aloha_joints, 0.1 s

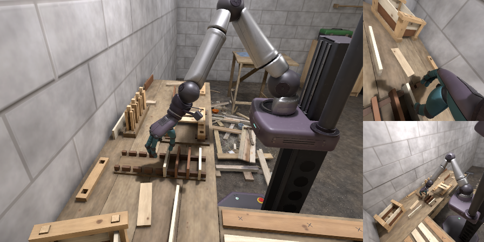R joints 19 44 46 115 68 -14 -100, 504 197 93, 1 1 -100, 81 59 1, 51, tips 15 14 124, 23 80 125, 6 80 125, -10 40 66, -22 39 59. Torso joints 718. Base. Camera 393 834 606, 6 -86 -51, -100 -9 3
[0.334, 0.766, 0.796, 2.006, 1.185, -0.240, -1.743, 0.53, 0.015, 0.014, 0.124, 0.023, 0.080, 0.125, 0.006, 0.080, 0.125, -0.010, 0.040, 0.066, -0.022, 0.039, 0.059, 0.718, 0.000, 0.000, 0.000]

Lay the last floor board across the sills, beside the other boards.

[0.090, 0.847, 0.833, 1.858, 1.313, -0.549, -1.578, 0.54, 0.015, 0.014, 0.124, 0.024, 0.081, 0.125, 0.006, 0.080, 0.125, -0.010, 0.040, 0.065, -0.021, 0.039, 0.059, 0.718, 0.000, 0.000, 0.000]
